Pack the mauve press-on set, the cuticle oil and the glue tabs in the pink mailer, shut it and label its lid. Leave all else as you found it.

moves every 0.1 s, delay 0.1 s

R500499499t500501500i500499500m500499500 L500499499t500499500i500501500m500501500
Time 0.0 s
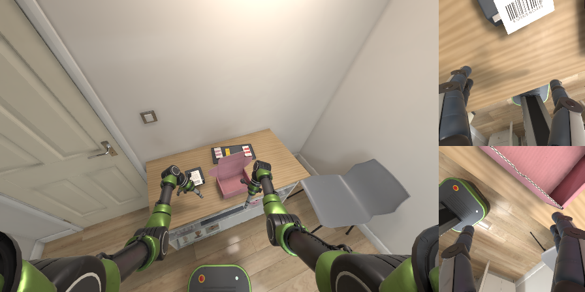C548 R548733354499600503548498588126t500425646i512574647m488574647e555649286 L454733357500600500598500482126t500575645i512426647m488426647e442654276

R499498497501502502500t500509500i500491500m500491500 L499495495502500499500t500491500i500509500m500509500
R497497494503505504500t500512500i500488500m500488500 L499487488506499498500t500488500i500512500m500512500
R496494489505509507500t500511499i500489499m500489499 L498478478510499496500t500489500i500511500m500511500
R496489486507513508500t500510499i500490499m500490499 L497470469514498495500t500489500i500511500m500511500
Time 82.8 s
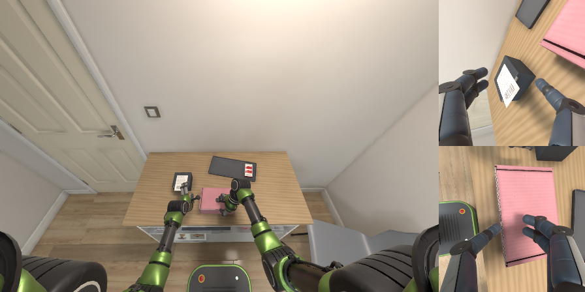C548 R505728340461588526510476597035t500473645i512526647m488525647e550658260 L450729361496541591530588462080t500549645i512452647m488453647e444660237

R530492514494522499500m500501500 L473512485514514513500
R528493515494522499500 L472512486514514513500
R523493515494523498500 L473512486513513513500
R518493515494523498500 L474512487513512512500
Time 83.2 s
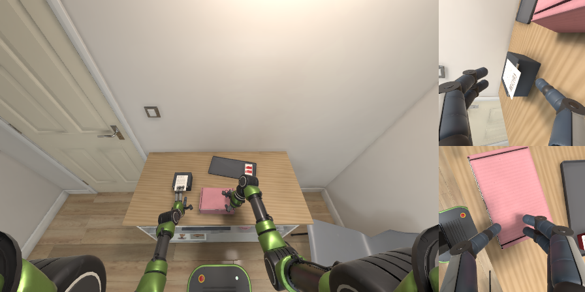C548 R514726345469591528534483592036t500473645i512526647m488526647e551658261 L441733357506526596512596473080t500549645i512452647m488453647e445660233

R513494515495523498500 L478514492510510510500
R508494515495522499500 L484516502507507507500
R505495515495522499500 L491515508
R502495516494523499500
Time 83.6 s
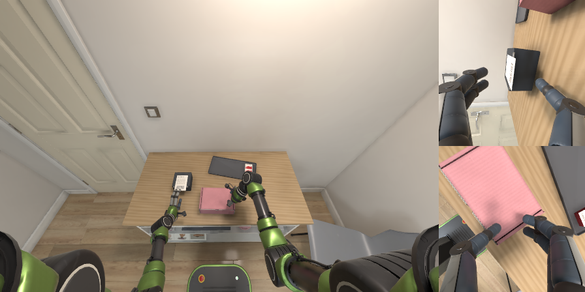C548 R518724350478593529557488582036t500473645i512526647m488526647e552658263 L436738357514517598501598482080t500549645i512452647m488453647e445660238

R501495515494523499500
R499495515494523499500 L500501500500500501500
R499495515495522498500
R499495515495522498500
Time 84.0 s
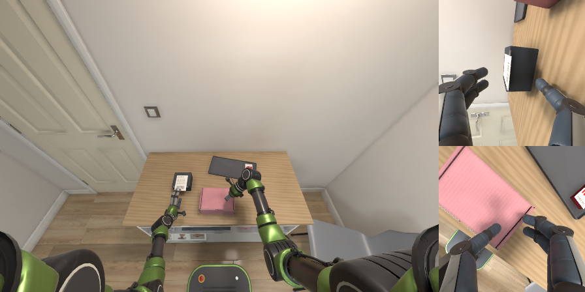C548 R518723355487595527576492565036t500473645i512526647m488526647e551657267 L435739358514517598500598482080t500549645i512452647m488453647e445660239

R499495515495522499500
R499494515495523499500
R500495515495523499500
R500495515494523499500
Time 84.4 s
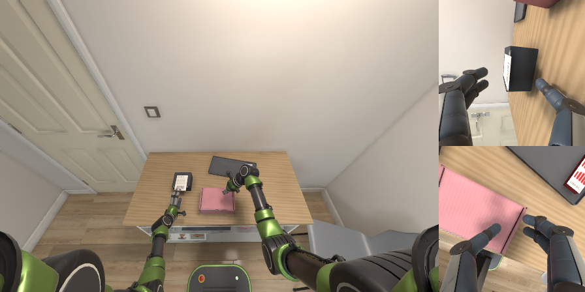C548 R518721361496597523590494543036t500473645i512526647m488526647e550656270 L435739358514518597500598482080t500549645i512452647m488453647e445660239

R500495514495521499500
R500495513496518499500
R500497508497513499500
R500498505
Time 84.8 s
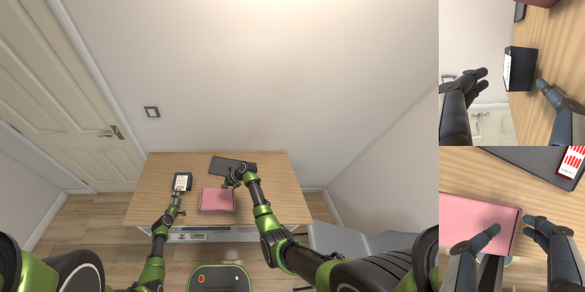C548 R518720365501598518597495523036t500473645i512526647m488526647e549654274 L435739358514518597500598482080t500549645i512452647m488453647e445660239

hold
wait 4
L501499499
R501499498
hold
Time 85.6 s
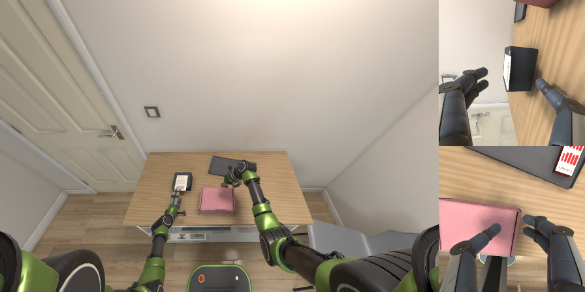C548 R518720366502598517598494521036t500473645i512526647m488526647e549654275 L436739358514518597500598482080t500549645i512452647m488453647e445660239

L501499499
hold
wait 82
L500500506t500497500i500502500m500502500
L500500513t500495500i500504500m500505500
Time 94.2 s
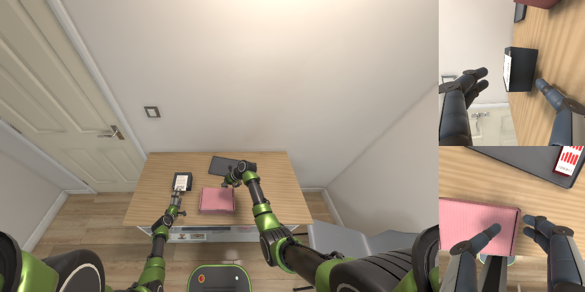C548 R518720365502598517598494521036t500473645i512526647m488526647e549654274 L436739358514518597500598482080t500549645i512452647m488453647e445660240

L500499518t500494500i500504500
L501500518t500495500i500505500m500505500
L501499517t500495500i500505500m500505500
L501499515t500495500i500505500m500505500
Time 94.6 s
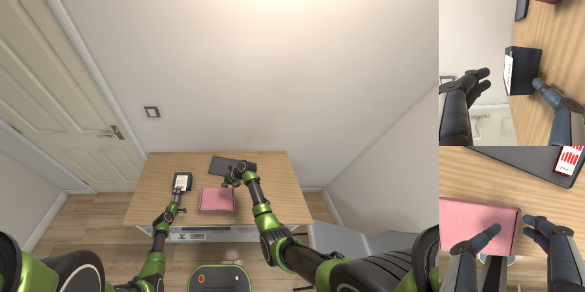C548 R518720365502598517598494521036t500473645i512526647m488526647e549654274 L436739363514517598500598482068t500543645i512457647m488458647e443660245

L500498511t500495500i500505500m500505500
Lt500495500i500505500m500505500
Lt500495500i500505500m500505500
Lt500495500i500505500m500505500
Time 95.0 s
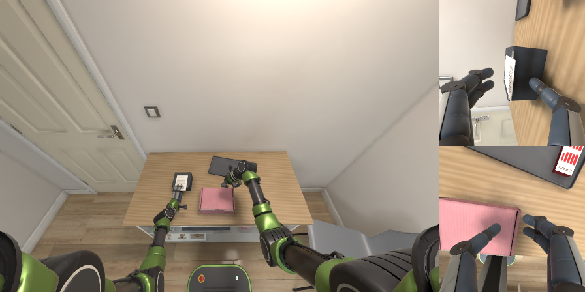C548 R518720365502598517598494521036t500473645i512526647m488526647e549654274 L436739367514517598500598482057t500537645i512463647m488464647e443660248

Lt500495500i500505500m500505500
Lt500495500i500505500m500505500
Lt500495500i500506500m500505500
L500499498t500495500i500506500m500505500
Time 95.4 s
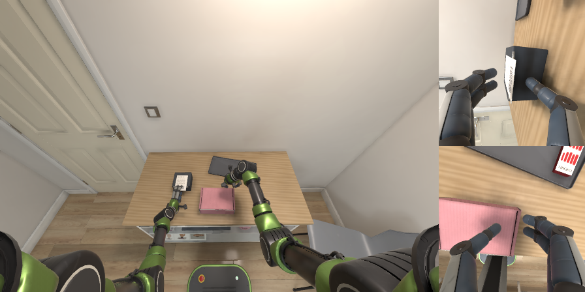C548 R518720365502598517598494521036t500473645i512526647m488526647e549654274 L436739367514518597500598482045t500531645i512468647m488469647e443660248

L500497491t500495500i500506500m500505500
L500495483t500495500i500506500m500505500
L500491476t500495500i500506500m500505500
L501488472t500495500i500506500m500505500
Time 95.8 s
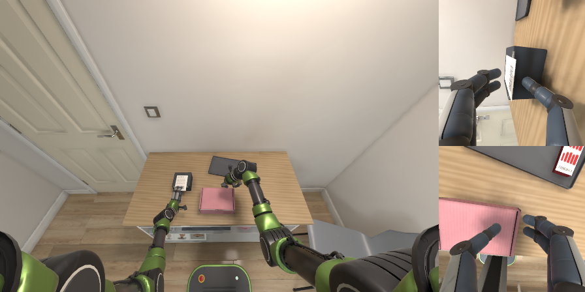C548 R518720365502598517598494521036t500473645i512526647m488526647e549654274 L436738364514518597500598482032t500525645i512476647m488475647e444660243

L501483471t500495500i500506500m500505500
L501478471t500495500i500506500m500505500
L501466473t500495500i500506500m500505500
L504457475t500495500i500506500m500505500
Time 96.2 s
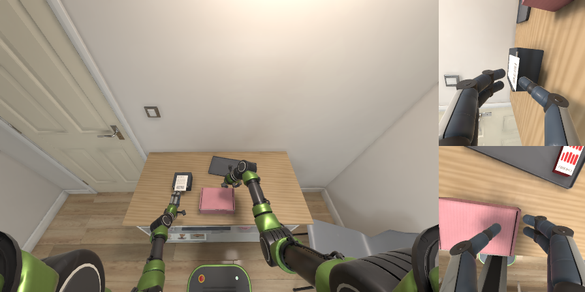C548 R518720365502598517598494521036t500473645i512526647m488526647e549654275 L436733355514518597500598482020t500519645i512483647m488481647e447659231

L519458481t500495500i500506500m500505500
L538467486501501500500t500495500i500506500m500505500
L554479490t500495500i500506500m500505500
L562488493t500495500i500506499m500505500
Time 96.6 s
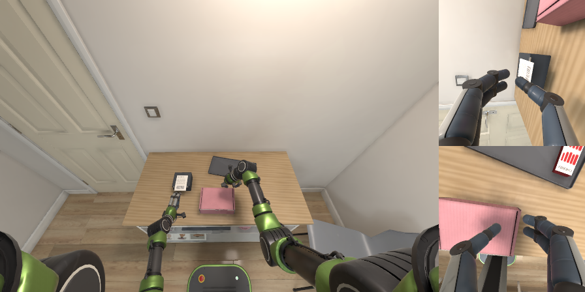C548 R518720366502598517598494521036t500473645i512526647m488526647e549654275 L443720349514518597499598482007t500513645i512490647m488487647e447657219

L566493494t500495500i500505499m500506500
L568494494501502499500t500495500m500506500
L568495494t500498500i500501500m500503500
L568495494t500496498i500504499m500504498
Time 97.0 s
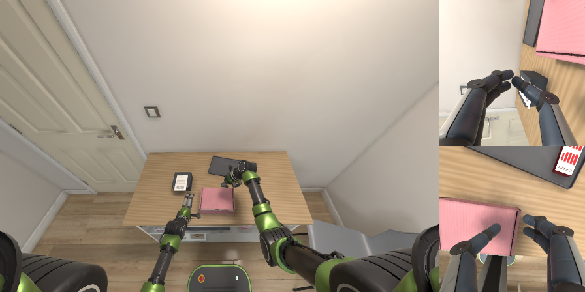C548 R518720366502598517598494521036t500473645i512526647m488526647e549654275 L465718347515518597499598482000t500507645i512495646m488493647e437657219

L568495494t500491496i500509497m500507497
L567495495500501500500t500486493i500512495m500511495
L559496495t500489494i500510495m500508496
L548497496500502500500t500496498i500504498m500503499
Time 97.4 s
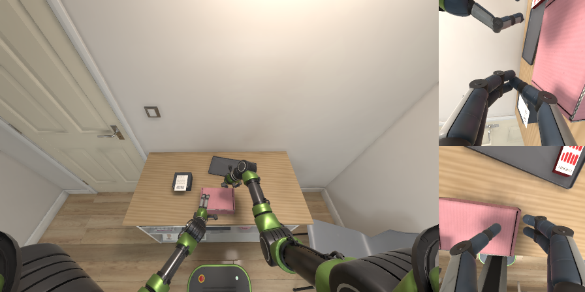C548 R518720366502598517598494521036t500473645i512526647m488526647e549654275 L487716345516517597499598483000t500503644i512498646m488497645e434658228

L530498497t500500501i500501499m500499500
L515499497i500501500
Lt500499500i500501500
Lt500499499m500501500
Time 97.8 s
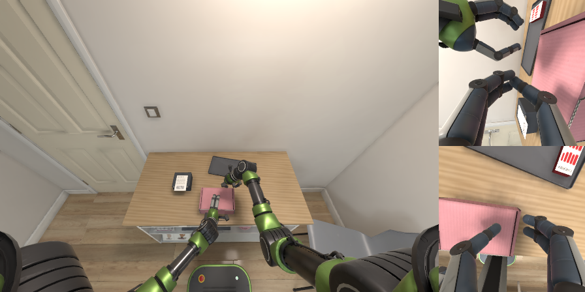C548 R518720365502598517598494521036t500473645i512526647m488526647e549654274 L497716344517517597499598483000t500504645i512496646m488495646e435659232

hold
hold
Li500502499
L492501500t500500499i500500499m500500499
L478505502500499500500t500507501i500493500m500493500
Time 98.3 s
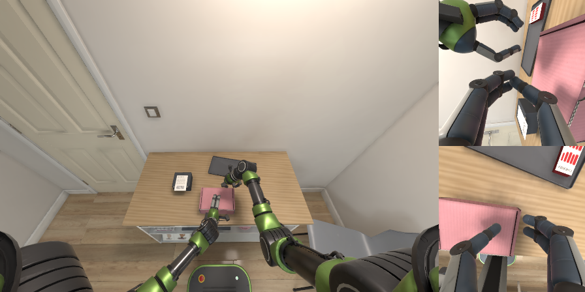C548 R518720365502598517598494521036t500473645i512526647m488526647e549654275 L496716345517517597499598483000t500505644i512496646m488495646e435659231

L461509505t500515501i500485500m500485500
L447512507t500517501i500483501m500484501
L438514507
L434515507
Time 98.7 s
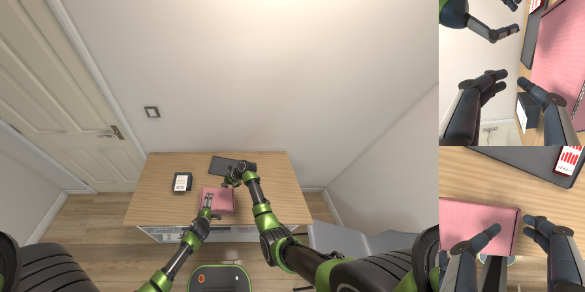C548 R518720365502598517598494521036t500473645i512526647m488526647e549654275 L481720347517518597499598482024t500521645i512481647m488480646e435658226

L433517508501498500500
L434520509
L435522509
L435524509500498500500
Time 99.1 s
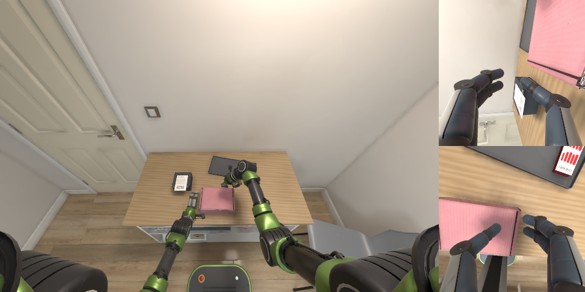C548 R518720366502598517598494521036t500473645i512526647m488526647e549654275 L459726350516517597500598483028t500523645i512478647m488478647e442658224

L437525509
L440524510
L452523511
L469522514500499501500
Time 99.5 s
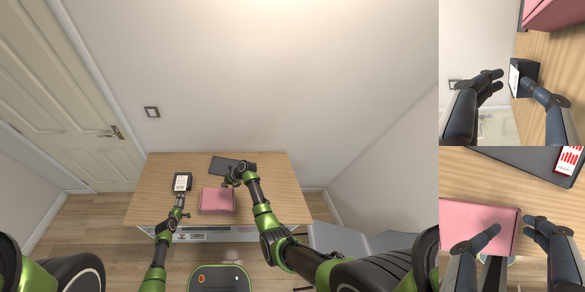C548 R518720365502598518598494521036t500473645i512526647m488526647e549654275 L440735354515517597500599483028t500523645i512478647m488478647e446659232

L485518513
hold
L498504503
L500501500
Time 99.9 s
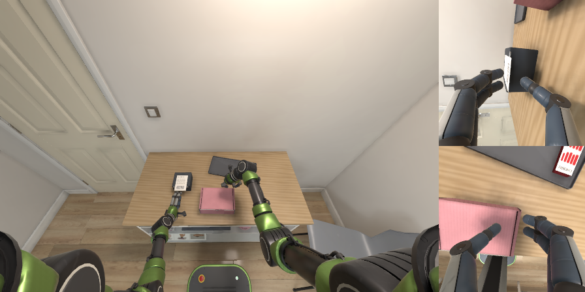C548 R518720365502598517598494521036t500473645i512526647m488526647e549654274 L436739357514517598500598483028t500523645i512478647m488478647e445660239

hold
hold
L500499509t500496500i500505500m500504500
L500499519t500495500i500506500m500505500
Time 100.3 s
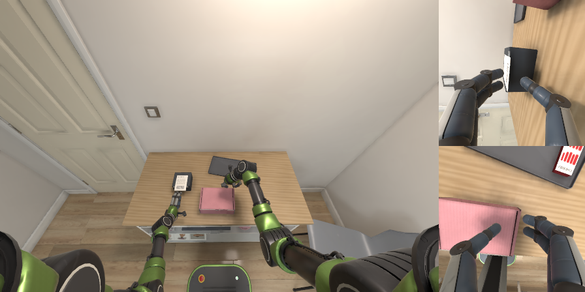C548 R518720365502598517598494521036t500473645i512526647m488526647e549654275 L436739358514517598500598483026t500522645i512479647m488479647e445660240

L500499526t500495500i500506500m500505500
L500499525t500495500i500506499m500505500
L500499517t500495500i500506499m500505500
Lt500495500i500506500m500505500
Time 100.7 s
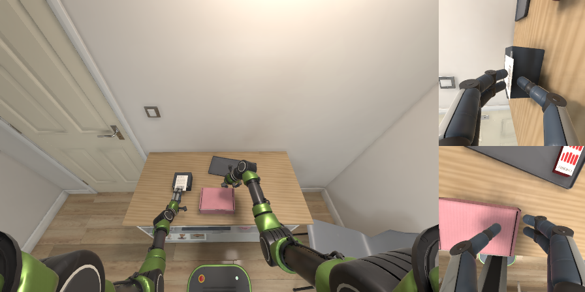C548 R518720365502598517598494521036t500473645i512526647m488526647e549654274 L436739366514517598500598483013t500516645i512487647m488485647e443660247

Lt500495500i500505500m500505500
Lt500495500i500505500m500505500
Lt500495500i500505500m500505500
Lt500495500i500505500m500505500
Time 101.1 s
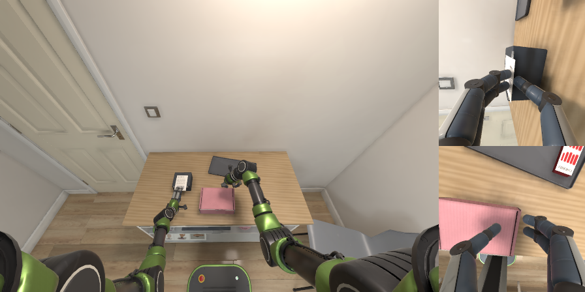C548 R518720365502598518598494521036t500473645i512526647m488526647e549654274 L436739367514517598500598483001t500510645i512493647m488491647e443660248

Lt500499500i500501500m500501500
Lt500494497i500505498m500504498
Lt500489494i500509495m500509495
L500499498t500485492i500512494m500512494
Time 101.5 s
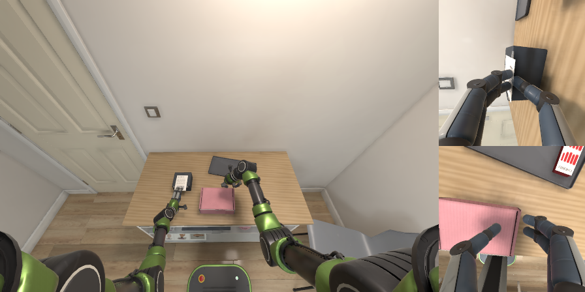C548 R518720365502598517598494521036t500473645i512526647m488526647e549654274 L436739367514517598500598483000t500507645i512494647m488493646e443660248

L501497491t500487493m500511495
L501495483t500487493i500512494
L501493474
L500489468
